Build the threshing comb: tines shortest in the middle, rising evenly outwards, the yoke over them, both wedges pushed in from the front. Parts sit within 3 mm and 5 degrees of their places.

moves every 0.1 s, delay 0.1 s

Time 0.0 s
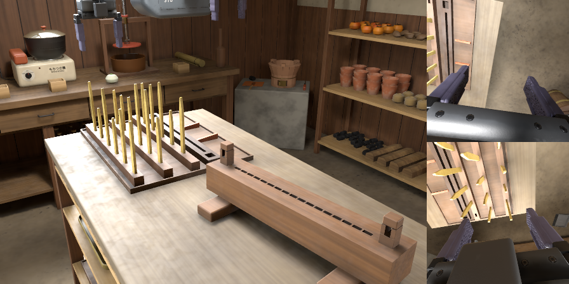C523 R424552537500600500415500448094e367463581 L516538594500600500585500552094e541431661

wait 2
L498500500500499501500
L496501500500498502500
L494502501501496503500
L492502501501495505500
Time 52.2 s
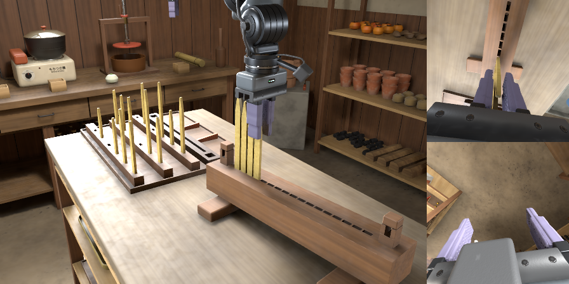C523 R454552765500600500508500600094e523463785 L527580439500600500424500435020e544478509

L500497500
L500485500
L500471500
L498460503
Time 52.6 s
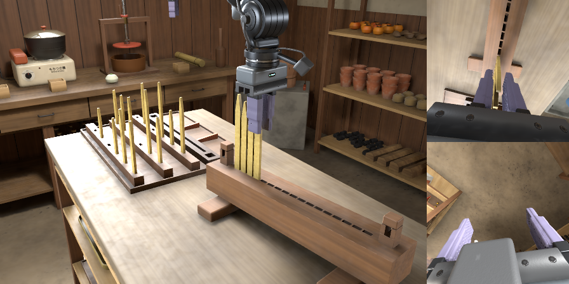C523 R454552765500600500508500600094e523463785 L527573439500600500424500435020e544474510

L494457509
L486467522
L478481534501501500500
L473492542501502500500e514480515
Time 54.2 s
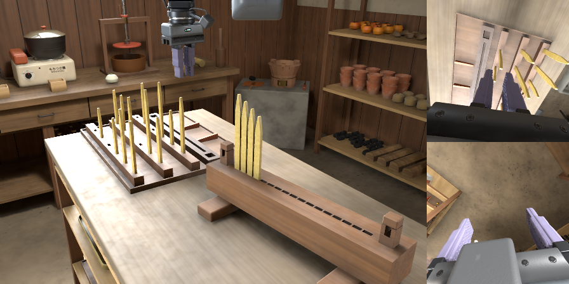C523 R454552765500600500508500600094e523463785 L481565510500600500418500442020e548463516

L470507546501502501500
L470507546501502501500
L471506545500502500500e462522487
L471506544e456516492
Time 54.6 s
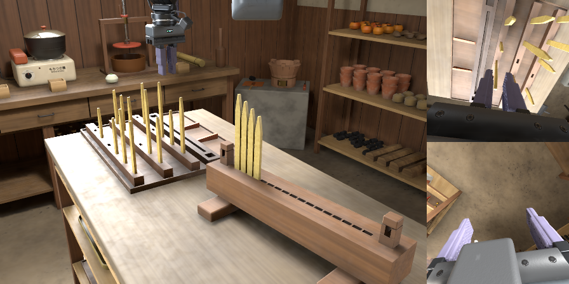C523 R454552765500600500508500600094e523463785 L468568530500600500417499445020e534472510

L473507543500502500500e454519495
L478506535e463526494
L484503525501501500500
L487502518e479519498
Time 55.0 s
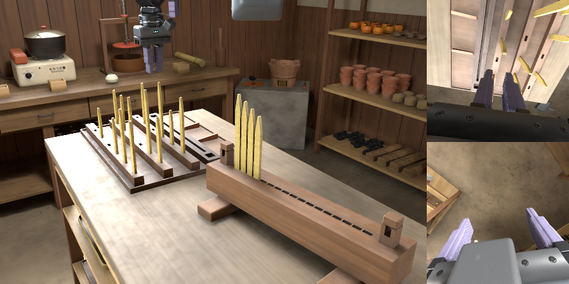C523 R454552765500600500508500600094e523463785 L458571546500600500416500446020e517483507

L488502517e479500504
L487503519e476477512
L482506526500501501500e465461523
L478511534500502500500e455464529
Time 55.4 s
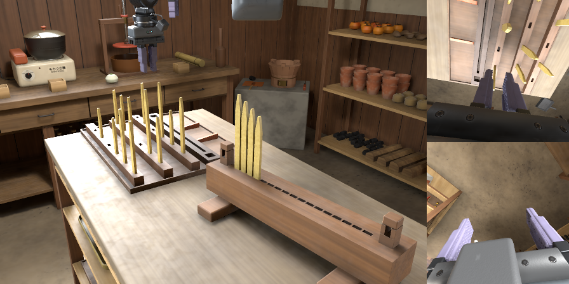C523 R454552765500600500508500600094e523463785 L450573557500600500415499447020e505474512

L482517530e459481525
L489521519501501500500
L495516509
L498507503
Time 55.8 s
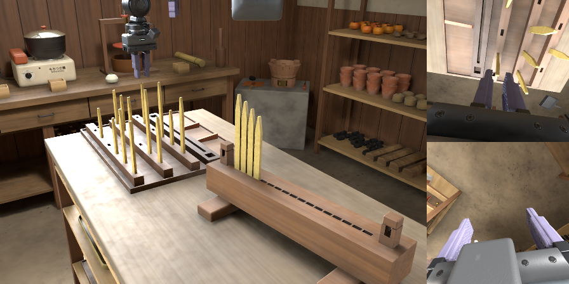C523 R454552765500600500508500600094e523463784 L446580564500600500415500448020e490470521

L499502499
hold
hold
hold
hold
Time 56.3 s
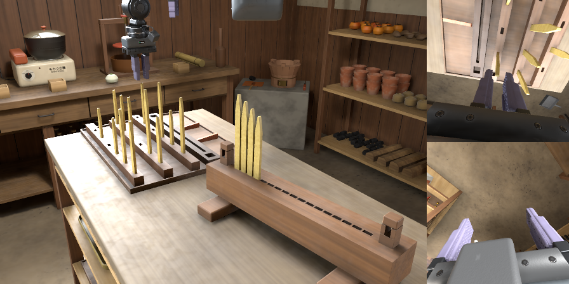C523 R454552765500600500508500600094e523463785 L446581564500600500415500448020e490470520

L501516500
L501530500500500500493
L501532501
L500526500
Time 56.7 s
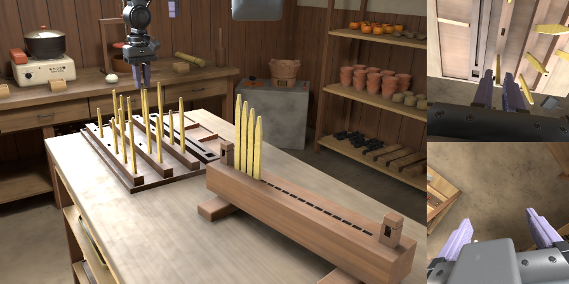C523 R454552765500600500509500600094e523463785 L446591564500600500415500448020e485474522

L500514500
L500504500
hold
L500500500500500500487
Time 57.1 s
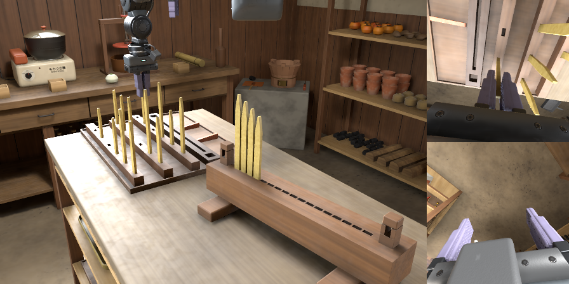C523 R454552765500600500508500600094e523463785 L446594564500600500415500448007e484476522

hold
hold
hold
L500498500
L500488500
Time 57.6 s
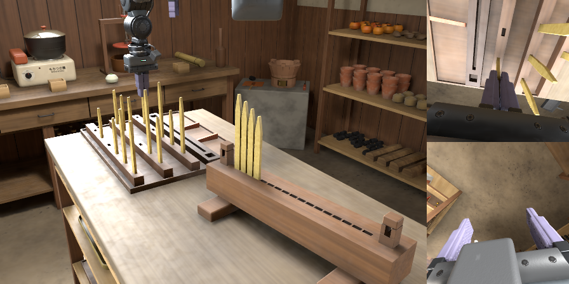C523 R454552765500600500508500600094e523463785 L446593564500600500415500448006e484476522

L500476500
L500462499
L499453497
L496453488500499500500
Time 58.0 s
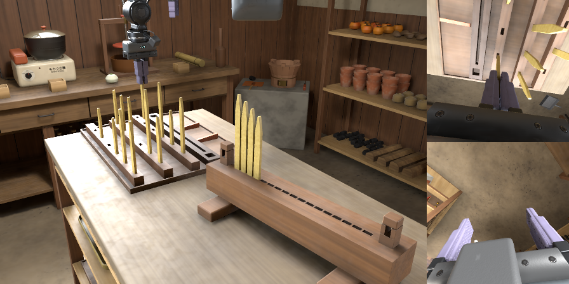C523 R454552765500600500508500600094e523463785 L446576563499600500415500448006e492470520

L494459477
L497468465499499500500
L503476456499499500500e532501488
L512480455500499499500e536491493
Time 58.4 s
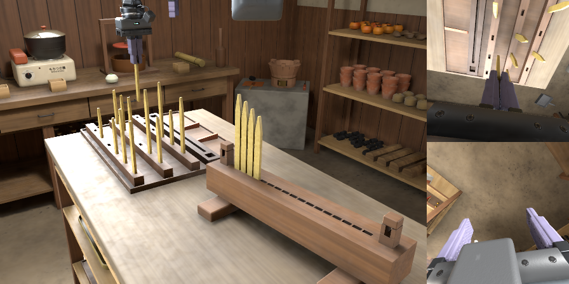C523 R454552765500600500508500600094e523463785 L445563549499600500415500447006e506468515

L520482456e539484498
L524482456499498500500e542486499
L526482457e542488501
L528482458e540486506
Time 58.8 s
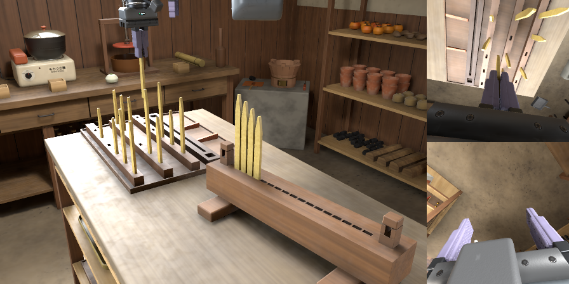C523 R454552765500600500508500600094e523463785 L457554527499600500416500445006e525463514

L530481459500498500500e539484510
L533481460
L534483462
L535487463499499499500
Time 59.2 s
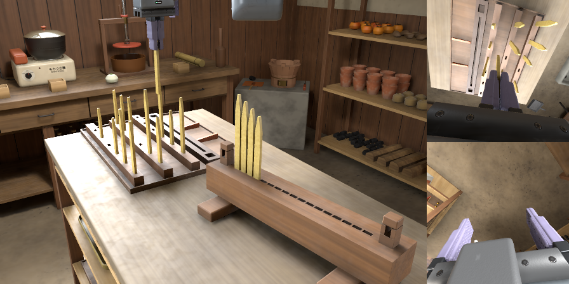C523 R454552765500600500508500600094e523463785 L470547512499600501417500444006e542456519

L536490462499498499500e528495510
L537496462e526499507
L537503462500499500500e521499507
L537507462500498500500
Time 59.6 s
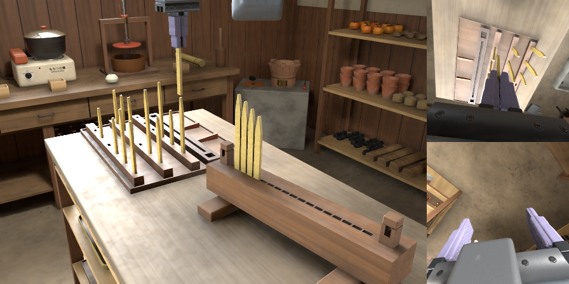C523 R454552765500600500508500600094e523463785 L487546495499600501419500442006e553454523

L537510462
L536511462499499500500
L536511462499498500500
L536512462
